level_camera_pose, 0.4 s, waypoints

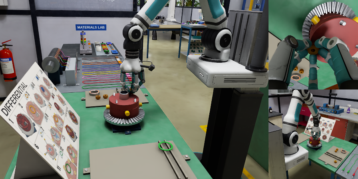R -5 370 928, 0 100 -1, -100 0 -10, 22, tips 0 -19 146, 18 -6 147, 12 14 146, -12 15 147, -19 -7 146. Base. Camera 513, 1 37 93, 100 -2 0
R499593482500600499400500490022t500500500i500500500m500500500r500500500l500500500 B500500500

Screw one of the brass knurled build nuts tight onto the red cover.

R499593482500600500427500569007t500505498i491505495m494498497r503493496l509501496
